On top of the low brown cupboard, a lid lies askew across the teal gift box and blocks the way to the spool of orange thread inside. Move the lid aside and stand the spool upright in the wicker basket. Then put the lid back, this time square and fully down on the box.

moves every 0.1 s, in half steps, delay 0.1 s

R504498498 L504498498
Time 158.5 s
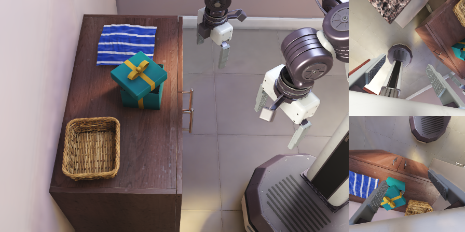C557 R531729456500600500553500415104e559629502 L559687365500600500447500585104e626597351

R497498499498490501500
R487496501497476504500
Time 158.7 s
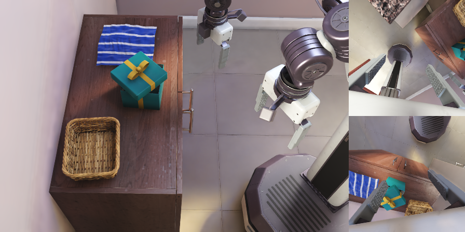C557 R531729455500600500553500415104e559629502 L559687365500600500447500585104e626597351

R478496504496460506500
R470496503496448506500 L503500501
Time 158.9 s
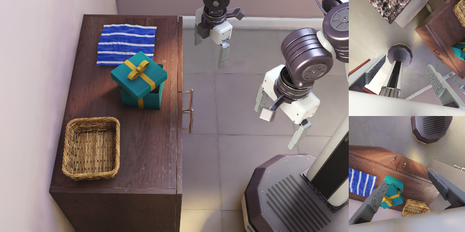C557 R530729456499600499561499421104e559629503 L559687364500600500447500585104e626597351

R464496504495438509500
R460494503494430511500
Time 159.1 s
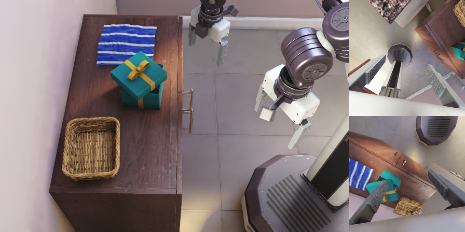C557 R525729456497600496578500437104e559630504 L558687365500600500447500585104e625597351

R455494503495424513500
R453494504496418515500
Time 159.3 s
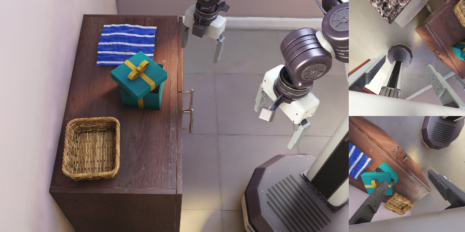C557 R521729457494600493591502458104e560632505 L558687365500600500447500585104e625597351

R449494504498412519500
R447492505499408521500
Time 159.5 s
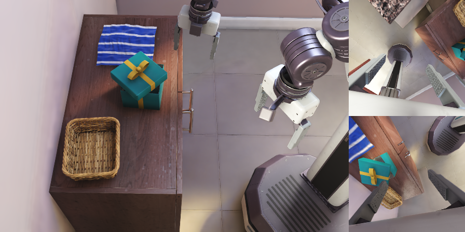C557 R516728457491599490599507485104e560632506 L558687365500600500447500585104e625597351

R443492505502404523500
R443492507503404525500
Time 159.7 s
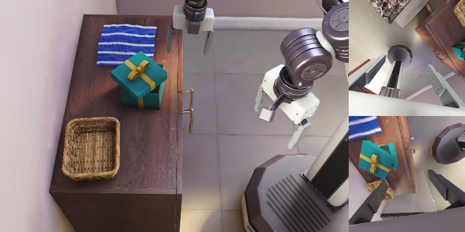C557 R512728457489599487599512508104e560633506 L558687365500600500447500585104e625597351

R441492506504400527500
R440492504505400529460
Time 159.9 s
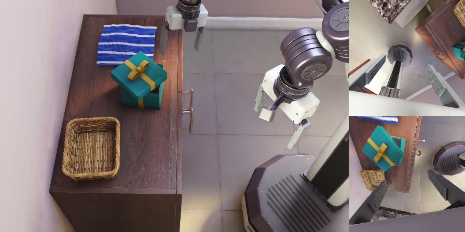C557 R504727458485597483586522546104e560633507 L558687365500600500447500585104e625597351

R441492506508400532460
R441492506509402533460
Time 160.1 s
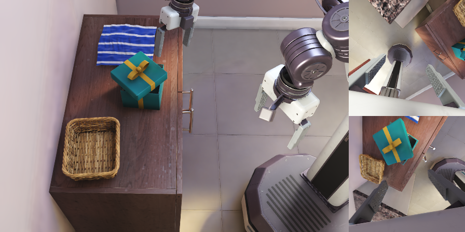C557 R500727458482596480570527566104e560634506 L558687365500600500447500585104e625597351

R443490507510406535500
R443490505510408535500
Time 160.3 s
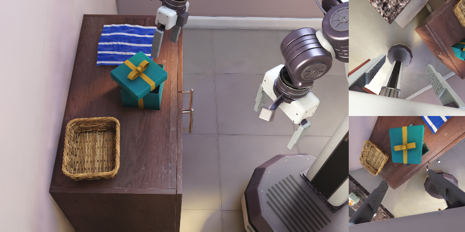C557 R492726459478594476535531589104e559634506 L558687365500600500447500585104e625597351

R445490506512412536500
R447492505515414537500
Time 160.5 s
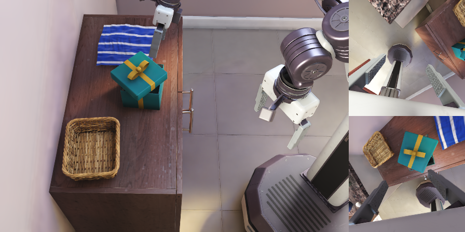C557 R487725460475593472504530595099e558634505 L558687365500600500447500585104e625597351

R451492503514420535460
R453492504514426535460
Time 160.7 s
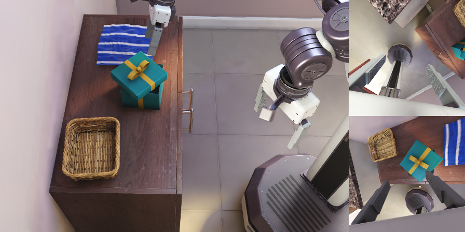C557 R482725460472591469475524594082e557633503 L558687365500600500447500585104e625597351

R458492504513434533460
R464494504513440532465
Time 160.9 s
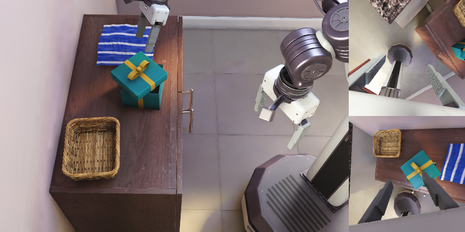C557 R477725461470589467452516586064e556634502 L558687365500600500447500585104e626597351

R468492502513448527500
R475494503510458522500
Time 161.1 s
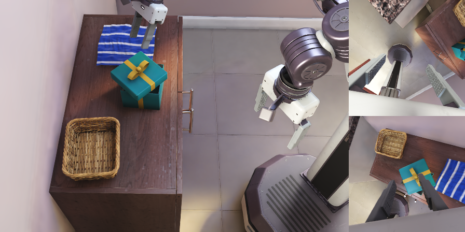C557 R473724461468588465436507576046e555634501 L558687365500600500447500585104e626597351

R483494501508470516500
hold
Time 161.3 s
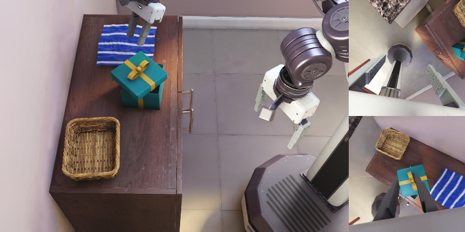C557 R472724461467587464429502570038e554634500 L558687365500600500447500585104e626597351

hold
hold
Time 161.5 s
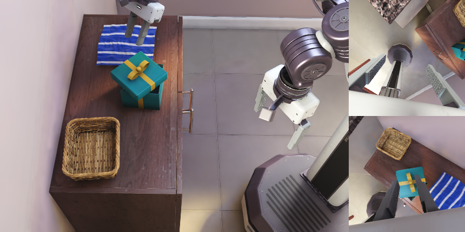C557 R471724461467587463426500567038e554634500 L558687365500600500447500585104e626597351

hold
hold
R504496500
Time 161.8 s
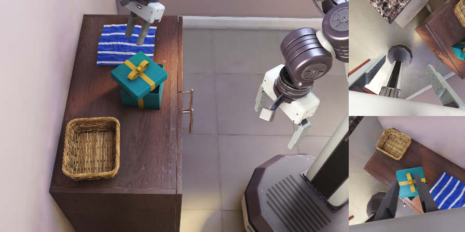C557 R471724461466587463426500567038e554634500 L558687365500600500447500585104e626597351

R506494499
hold
hold
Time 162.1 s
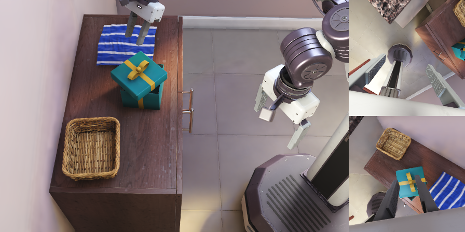C557 R471724461466587463426500568038e554634500 L558687365500600500447500585104e626597351

hold
hold
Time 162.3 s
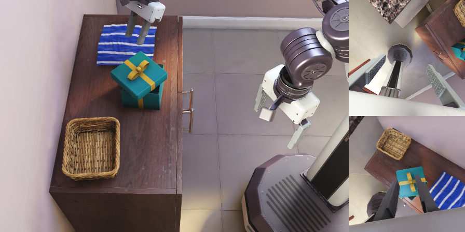C557 R471723461466587463426500568038e554634500 L558687365500600500447500585104e626597351

R504506498e495508494 L504506500e495510503
R504518498e495520494 L504518500e495524503
R504536500e496538495 L504536498e495540503
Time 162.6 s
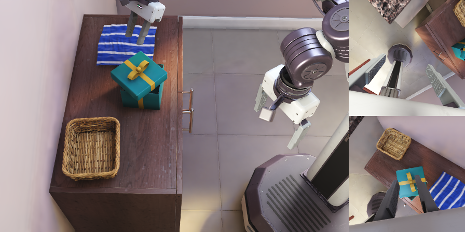C557 R471724461466587463426500568038e554635500 L559688365500600500447500585104e625598351

R504548500e495552498 L504550498e492550502
R503558501e493558499 L504558498e491554500
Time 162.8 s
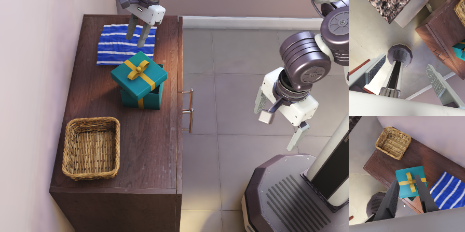C557 R471728461466587463426500568038e554639500 L559692365500600500447500585104e625603351

R502552499e494554496 L504554500e491552500
R504544498e496550495 L504546498e494550501
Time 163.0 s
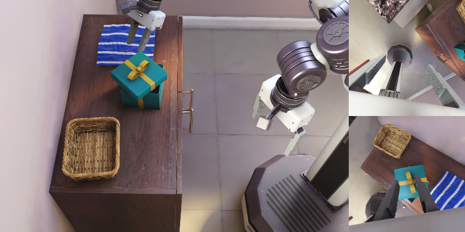C557 R471733461466587463426500568038e554642500 L559696365500600500447500585104e625605351

R504540498e496548497 L504542498e495550503
R506542499e496550497 L504544500e495550503
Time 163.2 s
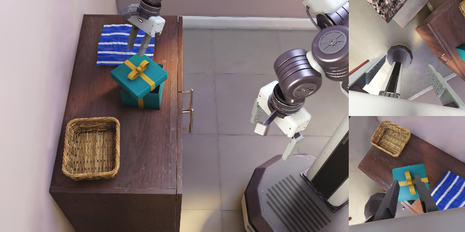C557 R471739461466587463426500568038e554649500 L558702365500600500447500585104e625612350

R504544500e496552497 L504546500e495550503
R503544501e496550497 L502546499e495550503
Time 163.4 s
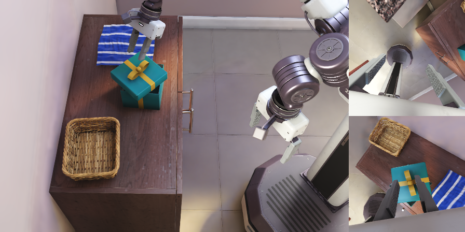C557 R471743461466587463426500568038e554653500 L559706365500600500447500585104e625616350

R502540499e496548497 L502540499e497548504
R504526498e498538496 L502526499e501540506
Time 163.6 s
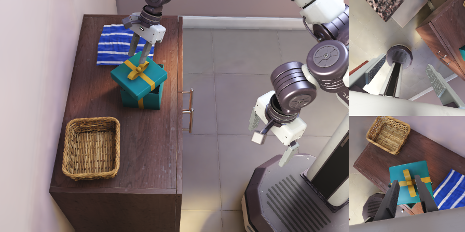C557 R471748461466587463426500568038e554658500 L559711365500600500447500585104e625621351

R504508498 L504510500
hold
